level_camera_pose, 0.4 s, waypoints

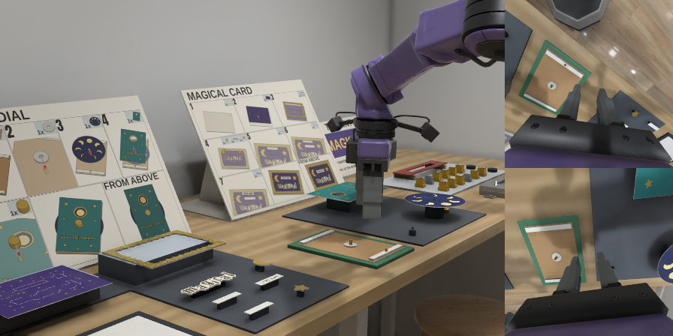R 224 333 1388, -1 100 0, 56 1 83, 32. L 202 310 1207, 0 100 0, -23 0 -97, 32. Camera 411, 0 20 98, 100 0 0
R556583597499600500556501583032 L551578552500600500477500403032

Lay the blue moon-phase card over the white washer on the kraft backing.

R571584625500600500532500595032 L567582579500600500477500403032
